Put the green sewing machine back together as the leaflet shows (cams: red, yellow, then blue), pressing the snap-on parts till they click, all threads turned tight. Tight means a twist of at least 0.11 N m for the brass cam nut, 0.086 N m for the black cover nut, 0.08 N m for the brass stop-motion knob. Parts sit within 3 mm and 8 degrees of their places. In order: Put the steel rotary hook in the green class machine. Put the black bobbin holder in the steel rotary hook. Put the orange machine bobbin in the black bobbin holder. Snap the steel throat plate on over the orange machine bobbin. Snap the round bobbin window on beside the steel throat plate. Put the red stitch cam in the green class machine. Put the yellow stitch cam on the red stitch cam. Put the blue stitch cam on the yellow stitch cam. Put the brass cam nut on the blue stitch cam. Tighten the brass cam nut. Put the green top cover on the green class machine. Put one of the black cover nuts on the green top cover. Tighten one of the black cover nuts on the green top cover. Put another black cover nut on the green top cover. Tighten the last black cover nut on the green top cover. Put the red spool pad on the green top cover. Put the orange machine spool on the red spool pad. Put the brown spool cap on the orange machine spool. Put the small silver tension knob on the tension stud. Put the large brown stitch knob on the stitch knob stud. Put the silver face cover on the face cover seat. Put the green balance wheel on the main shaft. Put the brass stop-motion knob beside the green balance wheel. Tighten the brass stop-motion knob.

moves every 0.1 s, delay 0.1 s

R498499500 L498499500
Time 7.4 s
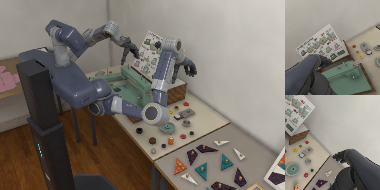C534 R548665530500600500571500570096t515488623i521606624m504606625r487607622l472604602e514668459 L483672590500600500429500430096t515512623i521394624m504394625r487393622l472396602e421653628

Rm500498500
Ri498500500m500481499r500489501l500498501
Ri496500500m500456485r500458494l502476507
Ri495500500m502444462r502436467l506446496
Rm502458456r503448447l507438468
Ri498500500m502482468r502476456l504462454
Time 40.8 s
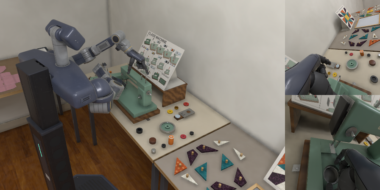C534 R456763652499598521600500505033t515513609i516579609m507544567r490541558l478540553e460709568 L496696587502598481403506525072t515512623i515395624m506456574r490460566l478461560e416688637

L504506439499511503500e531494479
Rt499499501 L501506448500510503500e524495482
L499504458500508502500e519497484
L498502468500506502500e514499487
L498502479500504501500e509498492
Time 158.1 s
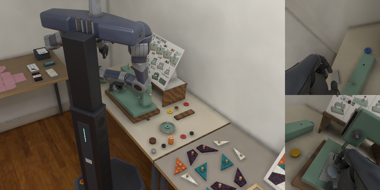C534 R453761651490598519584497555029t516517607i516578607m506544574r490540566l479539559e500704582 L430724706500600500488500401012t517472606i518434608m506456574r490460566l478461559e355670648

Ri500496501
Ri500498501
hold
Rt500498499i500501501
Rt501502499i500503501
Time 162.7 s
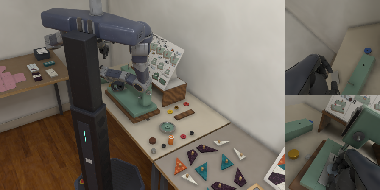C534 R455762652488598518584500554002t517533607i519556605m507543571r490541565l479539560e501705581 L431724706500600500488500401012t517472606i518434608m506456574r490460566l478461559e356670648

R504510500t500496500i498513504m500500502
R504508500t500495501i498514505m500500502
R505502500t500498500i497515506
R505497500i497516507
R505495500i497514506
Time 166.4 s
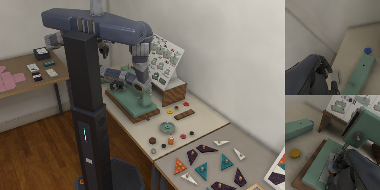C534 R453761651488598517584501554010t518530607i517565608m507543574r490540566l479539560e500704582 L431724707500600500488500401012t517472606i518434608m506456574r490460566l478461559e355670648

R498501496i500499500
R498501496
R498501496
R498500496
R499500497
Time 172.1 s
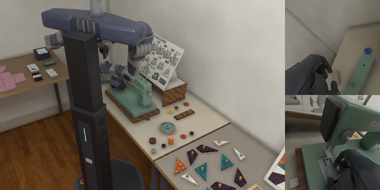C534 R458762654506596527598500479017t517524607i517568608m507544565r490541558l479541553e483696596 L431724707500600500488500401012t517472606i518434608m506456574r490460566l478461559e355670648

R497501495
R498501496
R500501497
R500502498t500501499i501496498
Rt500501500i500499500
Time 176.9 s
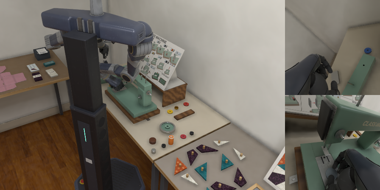C534 R455760652506596527598500479007t518531605i518562606m506544573r490540565l479539559e482696595 L431724707500600500488500401012t517472606i518434608m506456574r490460566l478461559e355670648

Rt500498501i500503501m500500501r500500501l500500501e504495509
Re505494511
Re505493512
Ri499501501e505491513
Re505491513
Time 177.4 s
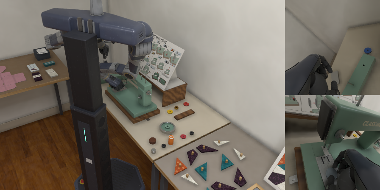C534 R455760652506596527598500479010t518530606i518565607m506544574r490540566l478539560e484694599 L431724707500600500488500401012t517472606i518434608m506456574r490460566l478461559e355670648

Re504490512
Re503490512
hold
hold
hold
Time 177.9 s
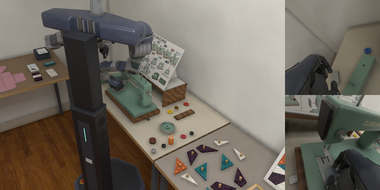C534 R455760652506596527598500479010t517530606i517565608m506544574r490540566l478539560e486689605 L431724707500600500488500401012t517472606i518434608m506456574r490460566l478461559e355670648

R500495498
R499490497499498500500t500495500i500504499
R497483495497495500500t499488501i499512499
R495476493495492500500t498488502i499513500
R494469490493489499500t498491501i499509500 L500499498
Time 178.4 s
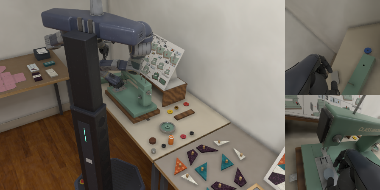C534 R454755651505597524599499484021t517522607i517572607m506544574r490540566l478539560e488689605 L431724707500600500488500401012t517472606i518434608m506456574r490460566l478461559e355670648

R493465488491486499500e509491511
R493465487491486500500e514477523
R497466485492486500500e516460535
R504466483491486500500e519451536
R509465480490486500500e520452529
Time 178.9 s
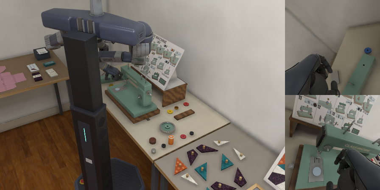C534 R451736643501600510599498511030t515516607i516578607m506544574r490540566l478539560e495680615 L430724706500600500488500401012t517472606i518434608m506456574r490460566l478461559e355670647

R515464478490485501500e524456521
R521465477491484501500e529457516
R527468477491485502500e533453512
R533471477491485502500e537448507
R538475478491484502500e540445500
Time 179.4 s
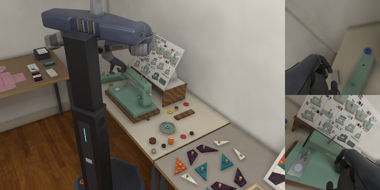C534 R464716630498600491591506542030t515516607i516578607m506544574r490540566l478539560e515649626 L431724706500600500488500401012t517472606i518434608m506456574r490460566l478461559e355670647

R541479479492485503500e545449491
R544483480493486503500e551461481 Le500499500
R547487481494486503500e556473471
R548491483494486504500e561477460
R549494485495486505500e560479448
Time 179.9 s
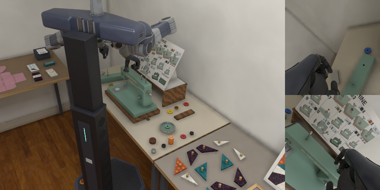C534 R486708620496598479577516562030t515516607i516578607m506544574r490540566l478539560e537631618 L431724706500600500488500401012t517472606i518434608m506456574r490460566l478461559e355670647

R550498486496487505500e558486436
R550501486497488504500e551486428
R550504487498488504500e540482422
R550507489498488505500e528480420
R550510491499488505500e519488419
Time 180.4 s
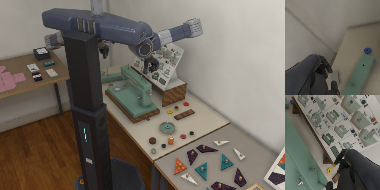C534 R514709613493596471557527577030t515516607i516578607m506544574r490540566l478539560e566621583 L431724706500600500488500401012t517472606i518434608m506456574r490460566l478461559e355670647

R550513493500489505500e511502423
R549516495501489505500
R548518496502489506500
R547521497503490506500
R546524499503490505500e498501482
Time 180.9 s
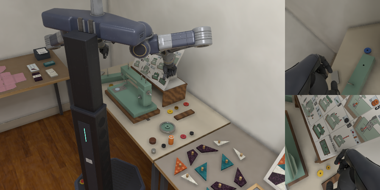C534 R541717610489595470536532587030t515516607i516578607m506544574r490540566l478539560e570619546 L431724706500600500488500401012t517472606i518434608m506456574r490460566l478461559e355670647

R544526501504490504500e500511488
R542528503506491504500e501530483
R539531504507491505500e501542484
R536534505507490505500e499550488
R533537508508490504500
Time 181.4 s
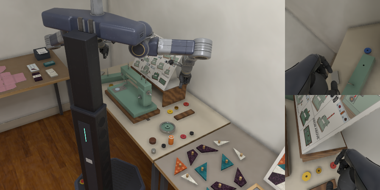C534 R564734613484596477518526595030t515516607i516578607m506544574r490540566l478539560e570630536 L431724706500600500488500401012t517472606i518434608m506456574r490460566l478461559e355669647

R529539511508491503500
R524540514509492502500
R518541517510492502500
R512539517510492501500e484549520
R506535516510494500500e485539523
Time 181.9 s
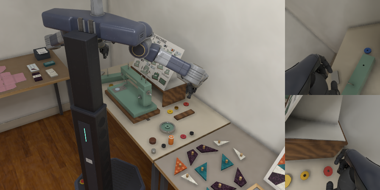C534 R577756621479597490501510599030t515516607i516578607m506544574r490540566l478539560e564664537 L431724706500600500488500401012t517472606i518434608m506456574r490460566l478461559e355670647

R502526513508496500500
R499516508505497500500
R499507504
R499502501
hold
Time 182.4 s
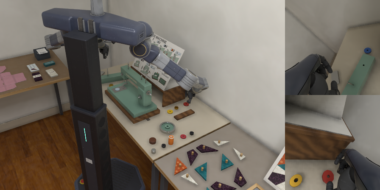C534 R578767627479598499495500600030t515516607i516578607m506544574r490540566l478539560e558677546 L431724706500600500488500401012t517472606i518434608m506456574r490460566l478461559e355670647

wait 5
R499499500
hold
hold
R499503499
R499508499
R499514500
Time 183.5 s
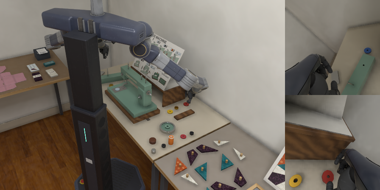C534 R578767627479598499495500600030t515516607i516578607m506544574r490540566l478539560e558678546 L431724706500600500488500401012t517472606i518434608m506456574r490460566l478461559e355670647

R499519500
R499518500
R499514500
R499509499
R500505499
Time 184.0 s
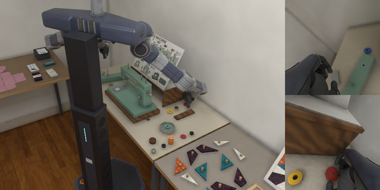C534 R578776627479598499495500600030t515516607i516578607m506544574r490540566l478539560e555683552 L431724706500600500488500401012t517472606i518434608m506456574r490460566l478461559e355670647

R500502499
hold
hold
Rt501503500i500499500
R499501499t500502500i500497499m500500499r500500499l501500499
Rt500503500i500496499m500500497r500500497l501500497
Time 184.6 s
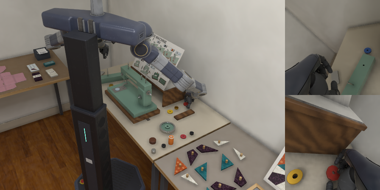C534 R578778627479598498495500600028t516517607i516577607m506544574r490540566l478539560e554684553 L431724706500600500488500401012t517472606i518434608m506456574r490460566l478461559e355670647

Rt500504499i500495499
Rt500504499i500496500m500500497r500500497l501500497
Rt500504499i500497500m500500497r500500497l501500497
Ri500497500m500500497r500500497
Rt500503500m500500497r500500497l500500498
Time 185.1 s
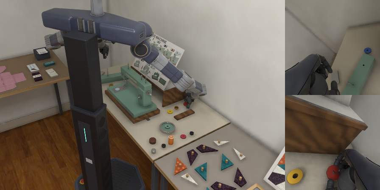C534 R578778627479598498495500600022t516521606i517572607m506544570r490540562l479539555e554684553 L431724706500600500488500401012t517472606i518434608m506456574r490460566l478461559e355670647

Rm500500497r500501497l500501498
Rt501504500i501497500m500500497
Rm500500497
Ri501496499m500501498r499501499l500501499
Ri500496499
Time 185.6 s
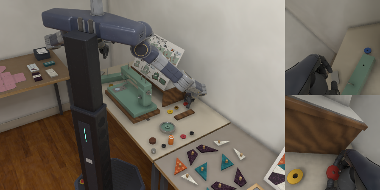C534 R578778627479598499495500600021t516522606i517572607m506544565r490541559l479540553e554684553 L431724706500600500488500401012t517472606i518434608m506456574r490460566l478461559e355670647

R499498500
R499496500t500504499r500501499
R499491499501499500500
R498486497
R494481492500496499500e508488482
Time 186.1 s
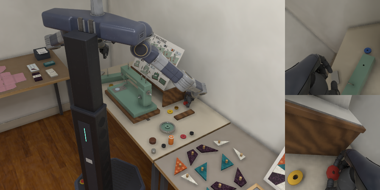C534 R577776627479598499494500600021t516522606i517572607m506545565r490542557l479541552e554683552 L431724706500600500488500401012t517472606i518434608m506456574r490460566l478461559e355670647

R488476487500493498500e510484476
R480471481500489498500
R474467476500486499500
R469466475500484499500
R466465475500484499500e504476471
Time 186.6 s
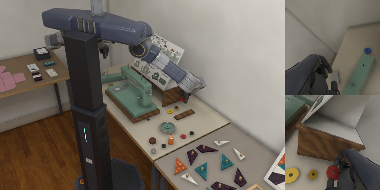C534 R566759617484599495472500596021t516522606i517572607m506545565r490542557l479541552e558673532 L431724706500600500488500401012t517472606i518434608m506456574r490460566l478461559e355670647

R464465478500484499500e505473475
R464464481499484499500
R463463486499484500500
R462463491499485500500
R461463496499485500500e510476502
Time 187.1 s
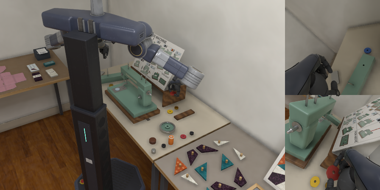C534 R548741608488599491448502585021t516522606i517572607m506545565r490542557l479541552e560661522 L431724706500600500488500401012t517472606i518434608m506456574r490460566l478461559e355670647

R460463501499485500500e512477509
R460464507499485501500e513482517
R460466512499486502500e515483525
R459468514499487502500
R458469514499487502500
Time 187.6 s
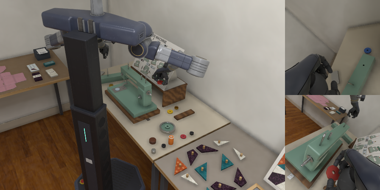C534 R527721611490599486426503567021t516522606i517572607m506545565r490542557l479541552e566649529 L431724706500600500488500401012t517472606i518434608m506456574r490460566l478461559e355670647

R457472512499487502500
R456477510499488502500e509494539
R459486506499490502500e506497536
R466494503500492502500e502501530
R477500501500495502500e500504520
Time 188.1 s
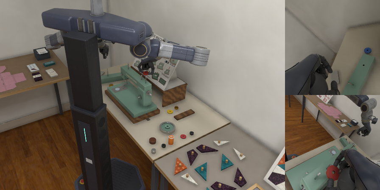C534 R504710616491598482413502549021t516522606i517572607m506545565r490542557l479541552e571645549 L431724706500600500488500401012t517472606i518434608m506456574r490460566l478461559e355670647

R486503500500497502500e500505511
hold
R499501499
R500500499
hold
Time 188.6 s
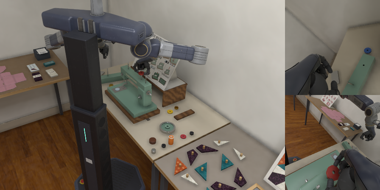C534 R499711617490598481411500546021t516522606i517572607m506545565r490542557l479541552e571647555 L431724706500600500488500401012t517472606i518434608m506456574r490460566l478461559e355670647

hold
R500501499
R500503499
R501504499
R501505499
R500506499
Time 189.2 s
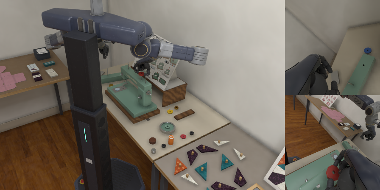C534 R499712617490598481411500546021t516522606i517572607m506545565r490542557l479541552e571648555 L431724706500600500488500401012t517472606i518434608m506456574r490460566l478461559e355670647

R499505499501500499500
R499503499
R500501499500500500500
R500501499
hold
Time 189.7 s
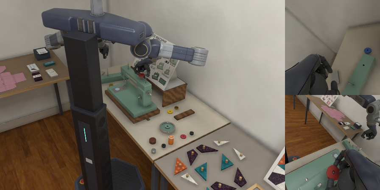C534 R499714617491598482411500546021t516522606i517572607m506545565r490542557l479541552e571649555 L431724706500600500488500401012t517472606i518434608m506456574r490460566l478461559e355670647

hold
hold
R500502499
R500505499
R500510499
R499513499
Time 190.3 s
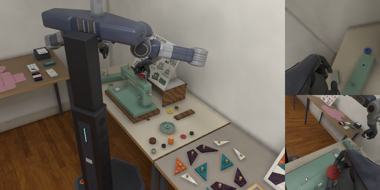C534 R499716617491598482411500546021t516522606i517572607m506545565r490542557l479541552e571650555 L431724706500600500488500401012t517472606i518434608m506456574r490460566l478461559e355670647

R499512499
R500510499
R500507499
R500503499t500503499
Rt500501500i500499500
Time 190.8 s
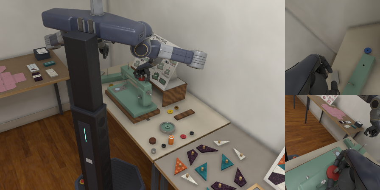C534 R499722617491598482411500546021t516522606i517572607m506545565r490542557l479541552e570653555 L431724706500600500488500401012t517472606i518434608m506456574r490460566l478461559e355670647

Rt500499500i500501500
Rt500497500i500502500
Rt498496500i499503500
Rt499496501i500504500
Rt499496501m500499504r500499504l500499503
Rt500496501i500503500m500499507
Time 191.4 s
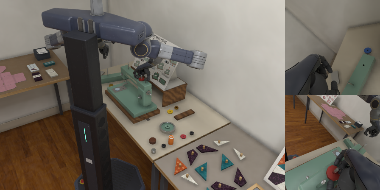C534 R499722617491598482411500546027t515518606i516576607m506545565r490542557l479541552e570653555 L431724706500600500488500401012t517472606i518434608m506456574r490460566l478461559e355670647

R500501499m500499507
Rt500496500m500500505r500500502l500500502
Rm500500503r500500502
Rt500497500m500500502r500500502l500500502
Rr500500502
Rr500500502l500500502
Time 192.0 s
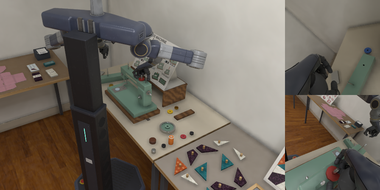C534 R499721617491598482411500546029t516516607i516578607m506543574r490541564l478540557e570653555 L431724706500600500488500401012t517472606i518434608m506456574r490460566l478461559e355670647

Rr500500502
R501501498
R501498498r500499501l501500501e501496500
R501493498t501497500r500499501
R501486499t501499500
R504480499t500501500l500499501
R512480498
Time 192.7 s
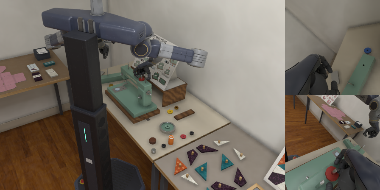C534 R499718617491598482411500546032t516514608i516578607m506543574r490540566l479540559e571651555 L431724706500600500488500401012t517472606i518434608m506456574r490460566l478461559e355670647

R520485496501500501500
R529497492e499498477
R536509489e497503475
R538520487e495509476
R536528485500500500500e494511478
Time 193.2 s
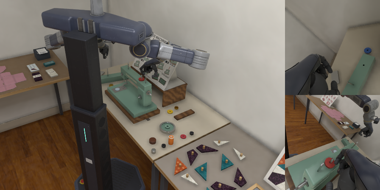C534 R512714614490598483411499546031t516515607i516578607m506543574r490540566l478539560e570649544 L431724706500600500488500401012t517472606i518434608m506456574r490460566l478461559e355670647

R533532484e493513482
R530534484500500500500e493514486
R528537484e493515490
R527538485e493516494
R526539487e493518499
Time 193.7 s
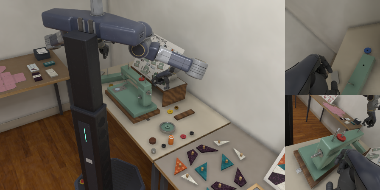C534 R530732606489598483411498546031t516515607i516578607m506543574r490540566l478539560e566657534 L431724706500600500488500401012t517472606i518434608m506456574r490460566l478461559e355670647

R524541488500499499500e494518504
R522542492e495519510
R520542497499500499500
R515538502499500499500
R511531505
